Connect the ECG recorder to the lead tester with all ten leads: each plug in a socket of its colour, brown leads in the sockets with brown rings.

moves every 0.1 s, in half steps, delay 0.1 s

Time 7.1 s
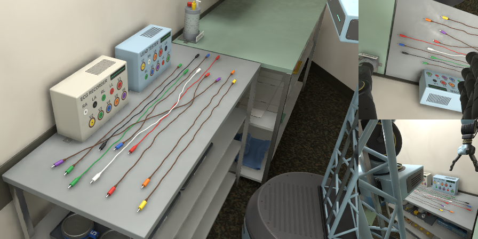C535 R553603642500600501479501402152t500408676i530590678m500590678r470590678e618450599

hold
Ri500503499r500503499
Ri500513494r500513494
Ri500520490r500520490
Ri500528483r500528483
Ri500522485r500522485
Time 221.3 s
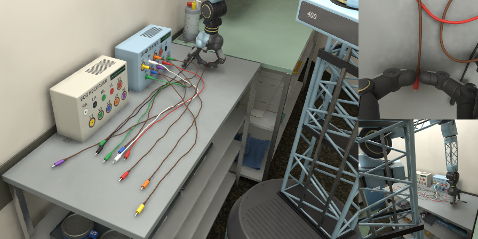C535 R544691633499599513406495533003t500485657i530611668m500511659r470609669e554510601

Rr500513490
Ri500508494r500508493
hold
hold
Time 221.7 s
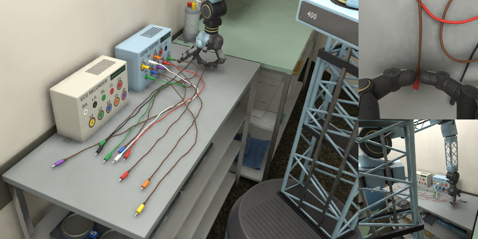C535 R544691633499599513406495533003t500485657i530626656m500511659r470623658e554510600

hold
hold
R500478498500494500500
R499458494500484500500
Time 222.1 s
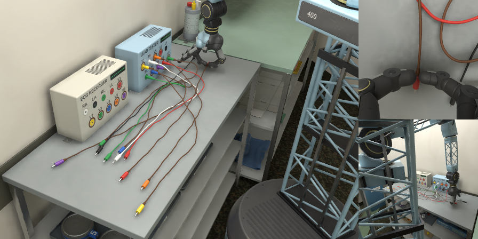C535 R544691633499599513406495533003t500485657i530625657m500511659r470623658e554510600

R495442493500472502500
R492442487500462502500
R482438484500452502500
R473436481500446500500
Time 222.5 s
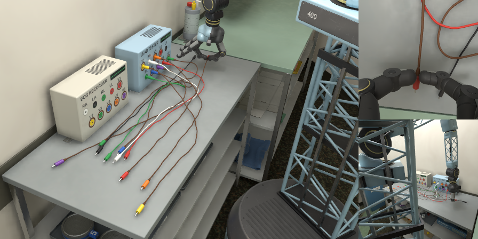C535 R543679631495599513401494512003t500485657i530625657m500511659r470623658e560497599

R463438477498444500500
R455444476498442502500
R448452472498442502500
R444460469498442502500
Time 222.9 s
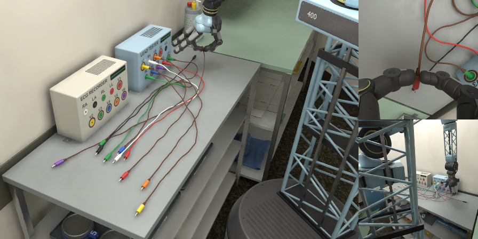C535 R536668627491599511403493476003t500485657i530625657m500511659r470623658e565489597

R439470463498444502500
R439480461496444502500
R438492459496444502500
R443502461496444502500
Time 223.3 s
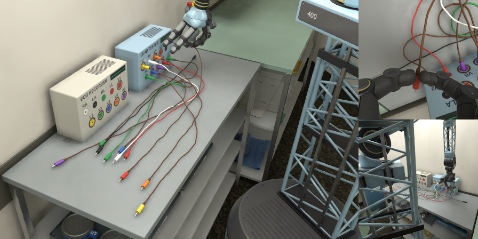C535 R522661619486599504424492436003t500485657i530625657m500511659r470623658e569486599

R446514458498446502500
R453520464498450502500
R462526469498456502500
R469530478498466502500
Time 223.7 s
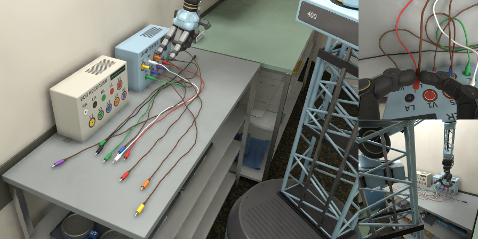C535 R512664611485599498453491412003t500485657i530625657m500511659r470623658e569493604

R476528487498478502500
R481524494498488502500e489526509
R490512499e492514503
R496504501500498500500e496506501
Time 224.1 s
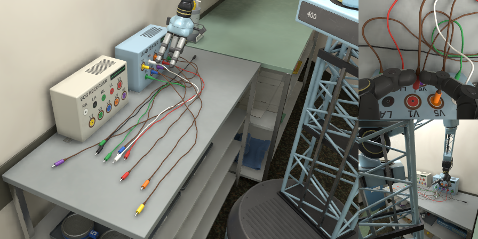C535 R507669609485599495466490406003t500485657i530625657m500511659r470623658e568498606

hold
hold
R489498505498504496500
R475498513497508494500
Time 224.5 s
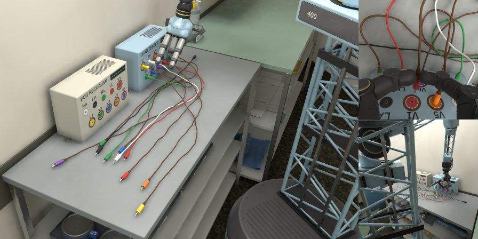C535 R507670609485599494467490406003t500485657i530625657m500511659r470623658e567499606

R470498516497506494500
R475500513
R481500510
R483498508
